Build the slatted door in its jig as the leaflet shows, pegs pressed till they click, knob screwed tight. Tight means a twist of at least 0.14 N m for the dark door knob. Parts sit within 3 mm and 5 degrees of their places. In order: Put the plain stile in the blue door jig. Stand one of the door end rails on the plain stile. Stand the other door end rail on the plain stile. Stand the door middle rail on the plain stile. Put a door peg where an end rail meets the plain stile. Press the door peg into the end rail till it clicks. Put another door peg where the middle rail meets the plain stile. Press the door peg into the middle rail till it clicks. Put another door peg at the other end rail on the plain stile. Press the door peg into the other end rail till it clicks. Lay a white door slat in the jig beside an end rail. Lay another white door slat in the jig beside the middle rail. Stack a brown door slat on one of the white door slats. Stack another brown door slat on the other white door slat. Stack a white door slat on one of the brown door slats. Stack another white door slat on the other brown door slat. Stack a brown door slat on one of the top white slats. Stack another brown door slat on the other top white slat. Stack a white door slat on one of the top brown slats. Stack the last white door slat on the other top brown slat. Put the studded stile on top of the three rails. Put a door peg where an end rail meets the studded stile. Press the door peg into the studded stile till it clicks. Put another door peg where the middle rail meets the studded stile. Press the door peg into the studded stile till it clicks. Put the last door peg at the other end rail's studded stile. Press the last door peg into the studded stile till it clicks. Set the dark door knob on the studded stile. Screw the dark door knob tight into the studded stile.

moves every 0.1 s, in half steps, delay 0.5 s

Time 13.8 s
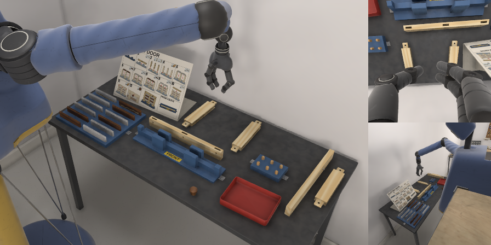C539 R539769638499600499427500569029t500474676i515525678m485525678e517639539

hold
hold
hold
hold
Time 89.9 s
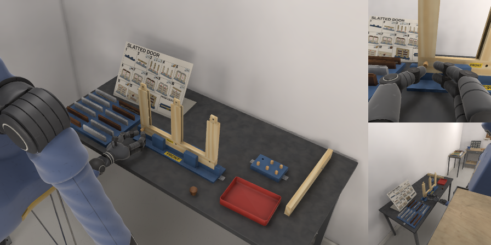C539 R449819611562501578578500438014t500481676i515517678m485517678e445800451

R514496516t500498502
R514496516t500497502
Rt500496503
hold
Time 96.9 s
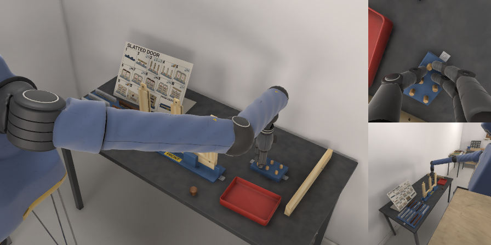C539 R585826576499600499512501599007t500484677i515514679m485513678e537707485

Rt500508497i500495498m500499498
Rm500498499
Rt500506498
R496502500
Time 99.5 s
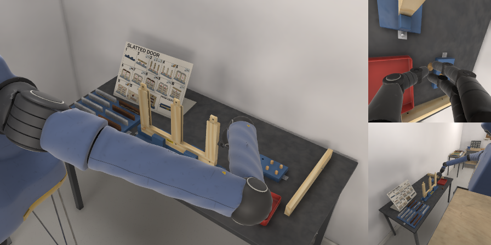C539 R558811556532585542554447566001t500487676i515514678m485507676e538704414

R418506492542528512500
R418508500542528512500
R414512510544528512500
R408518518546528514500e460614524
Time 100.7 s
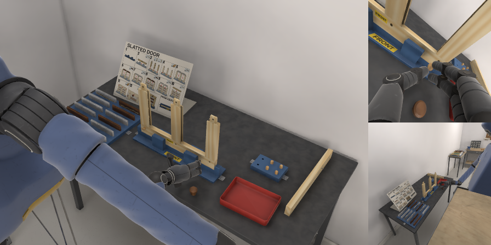C539 R506814557554540574583457464001t500487676i515514678m485507676e516742406

R448516578542504506500e400586550
R478510566528502504500e420562528
R502504544
R510500526504500500500
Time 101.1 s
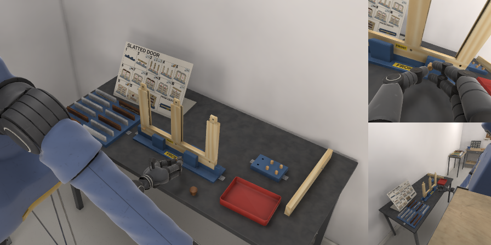C539 R487819570559516580581484443002t500486676i515514678m485507676e496769420

hold
hold
hold
hold
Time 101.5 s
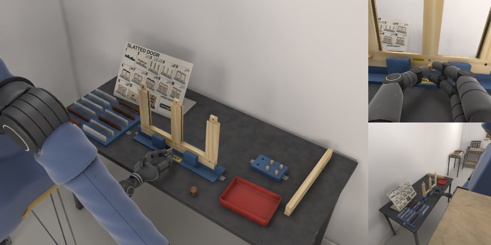C539 R481821583560501580580500440002t500486676i515514678m485507676e480783428

R502498502498496500500
R506496506496492502500
R506496506496490502500
R504496504498492502500
R502496504
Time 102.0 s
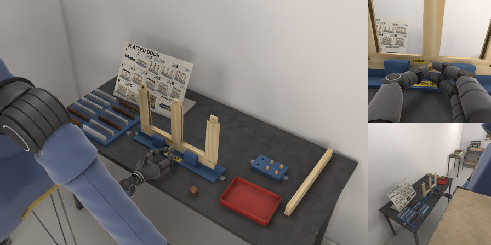C539 R482821585560500580580500440002t500486676i515514678m485507676e480783429

hold
hold
hold
R500496502
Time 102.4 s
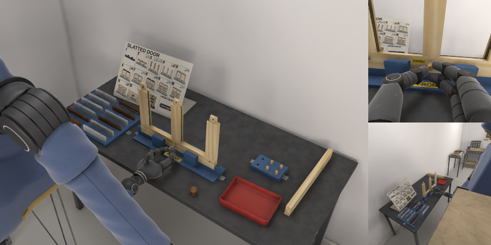C539 R483821586556503583583500444002t500486676i515514678m485507676e485780427

R504496508
R506496510
R506498510
R504498510
R504496508
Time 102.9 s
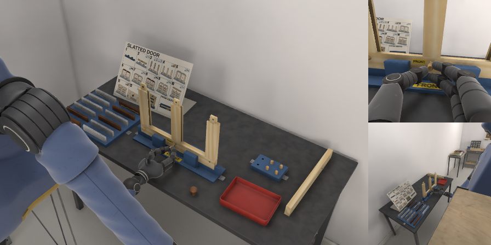C539 R484821586555503583583500445002t500486676i515514678m485507676e485779427

R502496504
hold
hold
Rt500502500i500496499
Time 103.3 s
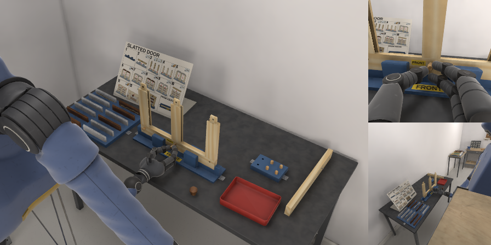C539 R485821588555503583583500445002t500486676i515514678m485507676e486779429

Rt500501500i500499500
Rt500498500i500502500m500502500
Rt500497500i500503500m500503500
Rt500496499i500503499m500504500
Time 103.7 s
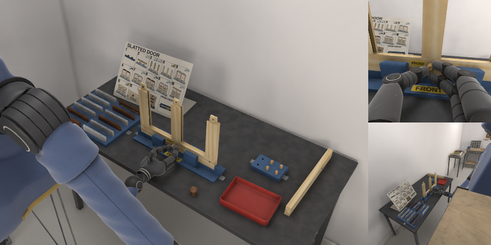C539 R486821589555503583583500445002t500486676i515514678m485507676e486779429

Ri500502500
Rt500499500i500501500m500506501
Rm500506501
R492498492t500500501
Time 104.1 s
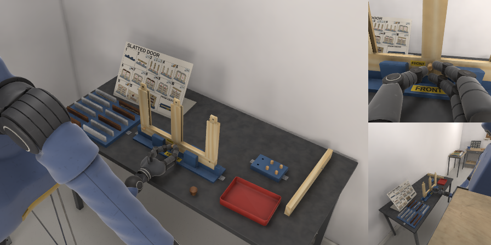C539 R486821589555503583583500445005t500484676i515516678m485508676e486779429

R480498478m500503501e502496486
R482494468500504498500t500499500m500502501
R498490468504512498500
R512490482506516498500
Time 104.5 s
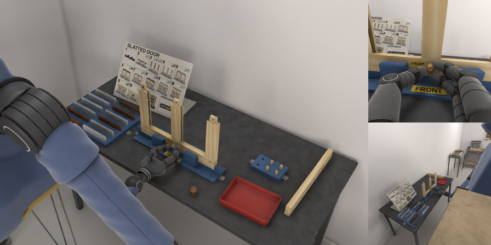C539 R486821589555503583583500445011t500482676i515518678m485512677e486779429

R518492498504514498500e468520506
R518494512502508498500e472518504
R516494516e480512500
R514494518e490508504
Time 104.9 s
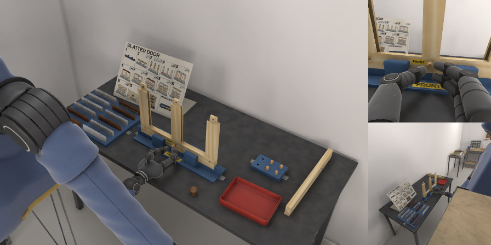C539 R484820585557503582582500443013t500481677i515518678m485516678e485779427

R510496516t500499501
R512496516
R514494518
R512494514t500498502
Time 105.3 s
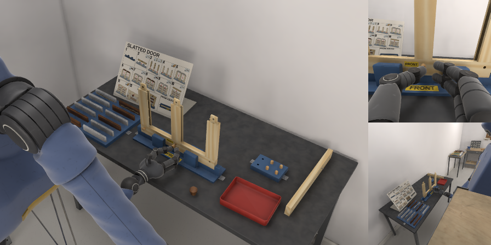C539 R488819584563500578578501437013t500482676i515518678m485517678e480783427

hold
R512494510
Rt500496503
hold
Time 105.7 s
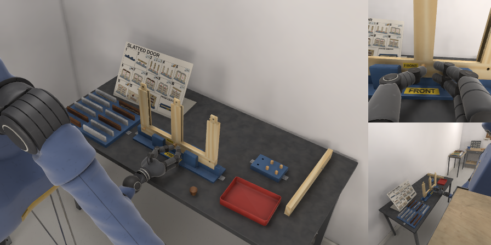C539 R489819587562500578578501438012t500483675i515518678m485517678e478784427

R514494512t500495503
R516494516
R516494518t500494503
hold
hold
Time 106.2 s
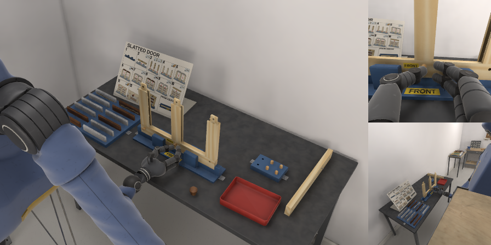C539 R489819586562500579579501438012t500483676i515518678m485517678e479784427

R520494520t500493504
R522494522t500492504
hold
Rt500491504
Rt500490504
hold
R520494520t500490505
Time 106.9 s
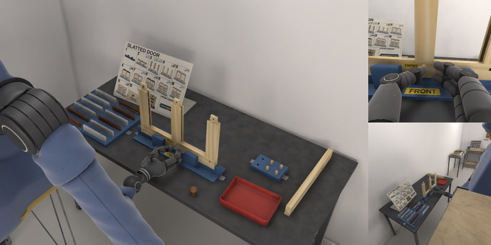C539 R489819587561500579579501439011t500484675i515518678m485517678e479784427

R506494502t500490505
R492494482t500488505i500501500m500502500e490504492
R482494460496506498500e496496476
R482492440488504494500t500499500
R516488426470500486500t500506497
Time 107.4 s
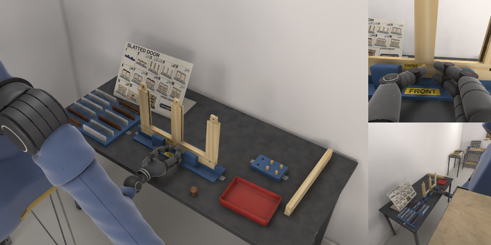C539 R489819587561500579579501439012t500483675i515518678m485517678e479783427

R560484422452496478500t500508497
R596482426440492474500e578410400
R610482434436486474500t500503499e556410386
R614480436436482474500e542408382
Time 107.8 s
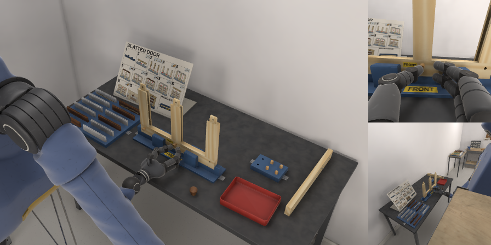C539 R487819581563501578578499437024t500472680i515518678m485518678e479782422

R612478436436480476500e540404392
R612478438436476478500e544396408
R610478442438472478500e546396422
R606480448442470480500e560388446
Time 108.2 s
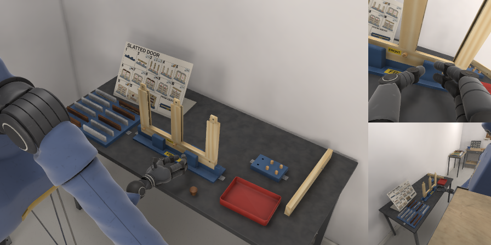C539 R501817566562519577577466446017t500479677i515519678m485519678e491767402

R598482456446470484500
R596484462450470488500
R592486470452470490500
R578488476458474494500
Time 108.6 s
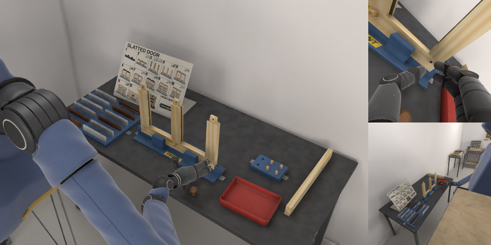C539 R525814553556542571574435481016t500480677i515519678m485519678e499748384

R556488486468480498500
R532492492480488500500
hold
R500496500
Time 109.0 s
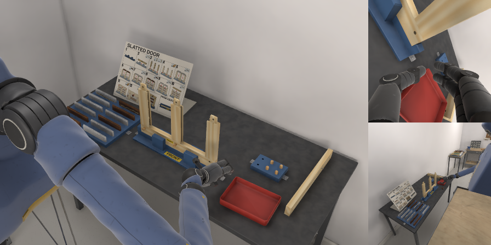C539 R543812545549559564565426518016t500480677i515519678m485519678e511730381

hold
hold
hold
hold
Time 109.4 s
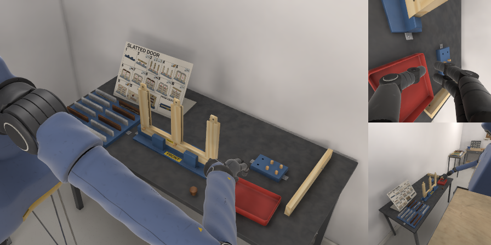C539 R556811541542571556558431544016t500480677i515519678m485519678e519719384

R498498502
hold
hold
hold
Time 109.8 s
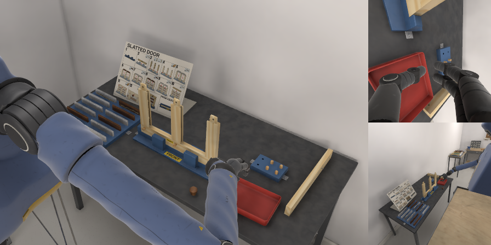C539 R556811541542572556558432544016t500480677i515519678m485519678e520719384

B502503500
B511510499
B523520499
B531527498
B531527498
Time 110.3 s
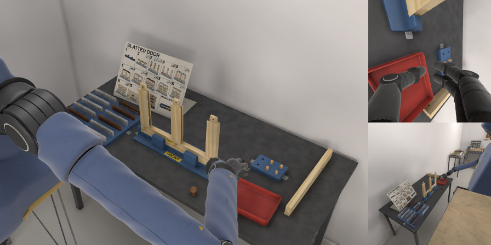C539 R556811542542572556558432544016t500480677i515519678m485519678e519719385

B525521499
B513512500
hold
hold
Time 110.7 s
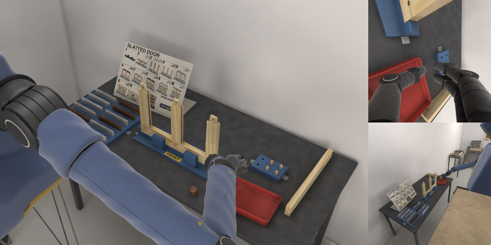C539 R556811549542571556558432544016t500480677i515519678m485519678e519719391

hold
hold
hold
hold
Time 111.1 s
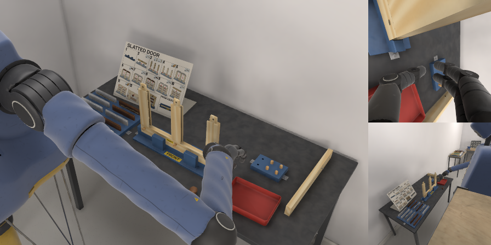C539 R555812561542572555558432544016t500480677i515519678m485519678e517719403

hold
hold
R518496494488490498500
R542494494476480496500
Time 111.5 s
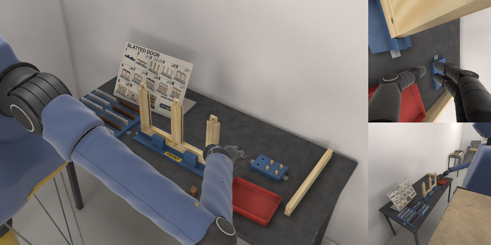C539 R555811560542572555558432544016t500480677i515519678m485519678e517719403

R558492502470476498500e520506542
R558494512468476502500e520524558
R556492518468476504500
R558490520468478504500
